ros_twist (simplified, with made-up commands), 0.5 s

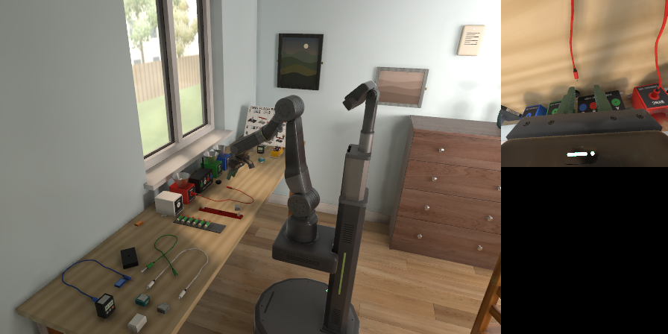R 501 -167 97, 40 -10 -91, 20 98 -1, 36. Base. Camera -185 1348 870, 32 -86 -40, -93 -36 1

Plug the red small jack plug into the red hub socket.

twist: {linear: {x: -0.009, y: -0.047, z: -0.034}, angular: {x: 0.02, y: -0.02, z: -0.05}}
gripper: {position: 0.039}
cmd_vel: {linear: {x: 0.000, y: 0.000}, angular: {z: 0.000}}
